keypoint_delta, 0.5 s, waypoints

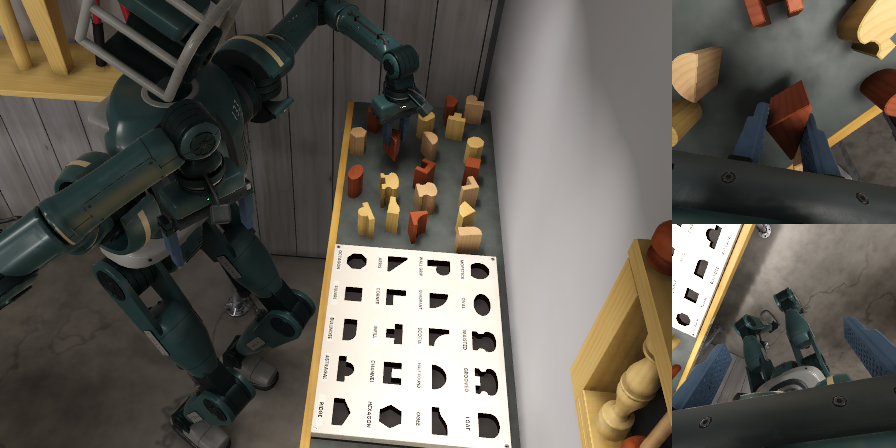R -180 757 658, 0 100 0, -78 0 -63, 110. L 145 1031 1214, 1 100 0, -90 0 -45, 30. Base. Camera 1124, 0 74 67, 100 -1 0

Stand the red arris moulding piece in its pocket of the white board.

R500500500 L498456440519500495478500505
